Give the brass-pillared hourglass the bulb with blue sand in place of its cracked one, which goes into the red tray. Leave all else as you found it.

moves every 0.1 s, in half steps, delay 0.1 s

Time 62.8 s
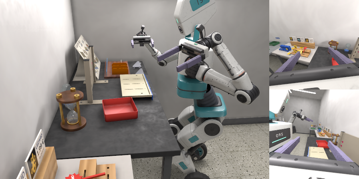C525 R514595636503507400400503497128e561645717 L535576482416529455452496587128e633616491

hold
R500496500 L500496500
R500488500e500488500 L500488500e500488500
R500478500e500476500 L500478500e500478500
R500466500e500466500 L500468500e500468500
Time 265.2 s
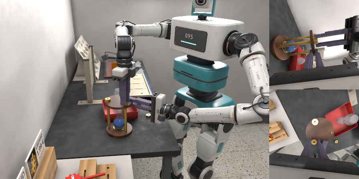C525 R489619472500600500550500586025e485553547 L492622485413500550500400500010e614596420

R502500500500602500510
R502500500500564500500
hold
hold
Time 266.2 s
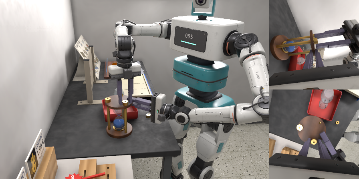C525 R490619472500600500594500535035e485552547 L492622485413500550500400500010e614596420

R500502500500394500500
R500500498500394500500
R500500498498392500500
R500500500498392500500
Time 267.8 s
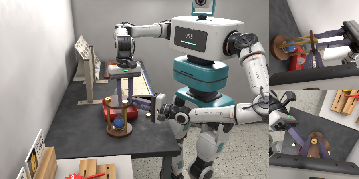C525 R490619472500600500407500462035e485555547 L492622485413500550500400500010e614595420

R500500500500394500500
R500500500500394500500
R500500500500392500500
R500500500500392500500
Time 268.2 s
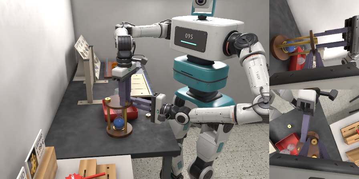C525 R490619472500600500464500407035e485555547 L492622485413500550500400500010e614596420

R500500500500392500500
R500500500500394500500
R500500500500394500500
R500500500500396500500
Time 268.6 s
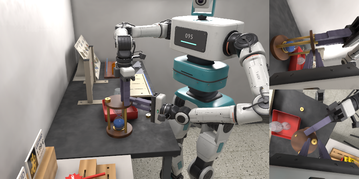C525 R490619472500600500543500410035e485555547 L492622485413500550500400500010e614596420

R500500500500410500500
R500500500500432500500
R500500500500462500500
hold
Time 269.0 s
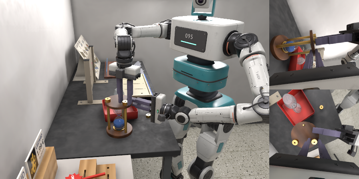C525 R490619472500600500590500456035e485556547 L492622485413500550500400500010e614596420

R500500500500498500500
R500500500500500500466
hold
hold
hold
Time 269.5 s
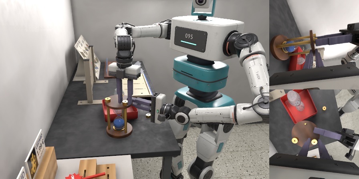C525 R489619472500600500592500461035e485556547 L492622485413500550500400500010e614596420

hold
hold
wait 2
R498500500500546502500
R498500500500590502500
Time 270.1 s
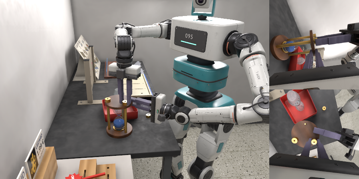C525 R490619472501600499592499461024e485556547 L492622485413500550500400500010e614595420

R498500500500606500500
R498500500500606500500
R498500500502608500500
R498500500502608500500
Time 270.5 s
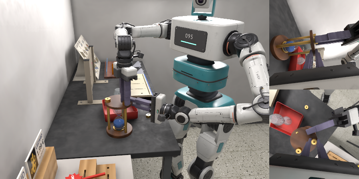C525 R490619472500600499542499409024e485556548 L492622485413500550500400500010e614595419

R498500502502608500500
R498500502502608500500
R498500502502608500500
R498500502502606500500
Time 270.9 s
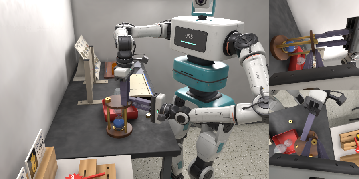C525 R490619472500600499463499407024e485555547 L492622485413500550500400500010e614595420

R498500502502606500500
R498500502502608498500e502490498
R498500502502608498500
R498500502502608498500
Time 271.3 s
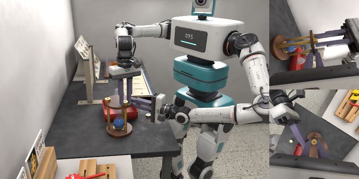C525 R490619472499600500407499463025e485554547 L492622485413500550500400500010e614596420

R500500504502608498500
R500500504500602498500
R500500502500578498500
R500500502500550498500
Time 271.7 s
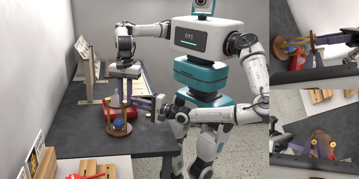C525 R489619472499600500409499541024e485553547 L492622485413500550500400500010e614596420

R500500502500538498500
R500500500500500500500 L500500500
hold
hold
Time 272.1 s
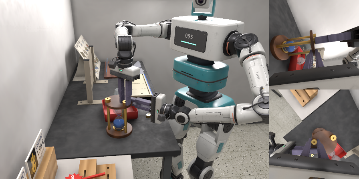C525 R489619472499600500421499561024e486553547 L492622485413500550500400500010e614596420

hold
hold
R500500500500502500500
R500500500500512500500
R500500500500522500500
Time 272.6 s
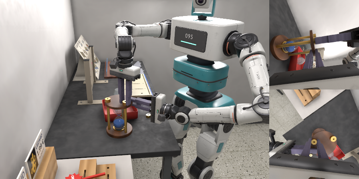C525 R489619472499600500420499560024e486553547 L492622485413500550500400500010e614596420

R500500500500522500500
R500500500500518500500
hold
R500500500500504500500
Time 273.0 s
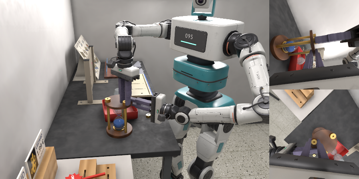C525 R489619472499600500429499571024e486553547 L492622485413500550500400500010e614596420

hold
hold
R500500500500502500510
hold
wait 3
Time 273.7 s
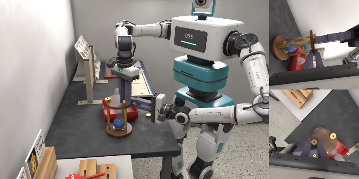C525 R489619472499600500430499571024e486553547 L492622485413500550500400500010e614596420

hold
hold
hold
R500500500500456500500
R500500500500414500500
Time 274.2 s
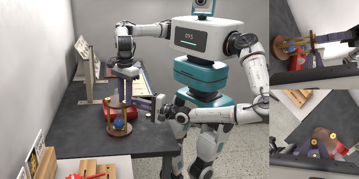C525 R489619472499600500427499569034e486553547 L492622485413500550500400500010e614596420

R500500500500400500500
R500500500500398500500
R500500500500398500500
R500502500502398500500
